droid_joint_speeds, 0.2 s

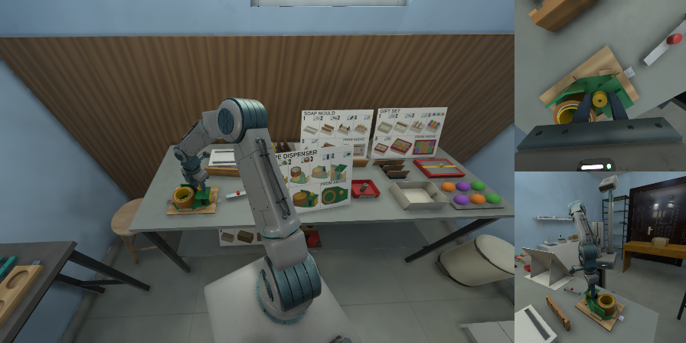R joints 5 43 30 97 -27 48 -90, 581 145 88, 0 0 -100, -80 -60 0, 33. Torso joints 519. Base. Head -25 46. Camera -3 116 732, 63 -29 -72, -42 -91 0

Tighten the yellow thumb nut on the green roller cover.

[0.02, 0.00, 0.01, 0.01, 0.01, -0.02, -0.03, 0.70, 0.000, 0.000, 0.000, 0.00, 0.00, 0.00]
